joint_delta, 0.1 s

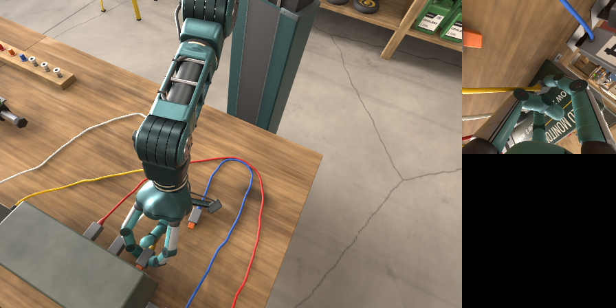R joints -30 29 57 -1 -81 12, 580 264 923, 68 22 -70, 67 21 71, 26, tips 0 29 106, 16 9 150, -14 8 149. Torso joints 835. Base. Camera 582 430 1455, -43 -32 -84, -67 74 6

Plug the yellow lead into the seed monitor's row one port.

R504535438500529497485t500500500i475485483m524486482 B500500500
